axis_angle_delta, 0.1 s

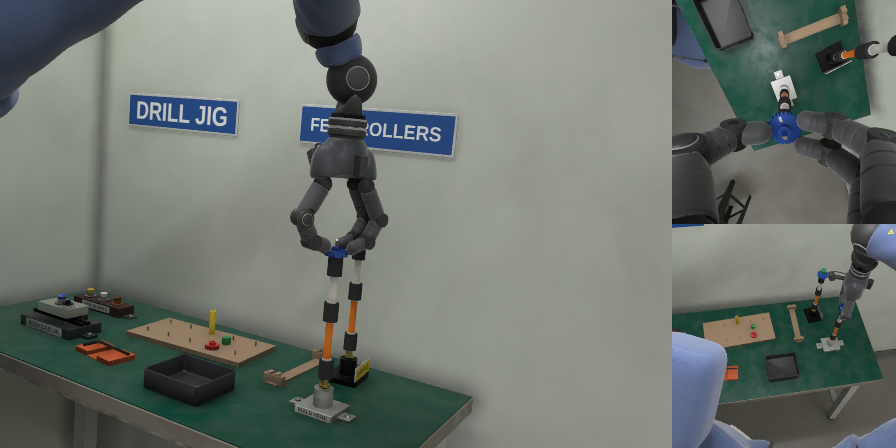R 672 -167 264, 0 0 -100, 98 18 0, 24, tips 0 -25 158, 15 22 160, -15 22 160. Camera 221 -1060 441, 44 89 -13, 90 -43 9

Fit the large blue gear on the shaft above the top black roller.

position: 0.0 0.0 0.1; gripper: 1.0; thumb: 0.0 0.2 -0.1; index: 0.0 -0.3 -0.1; middle: 0.0 -0.2 0.0
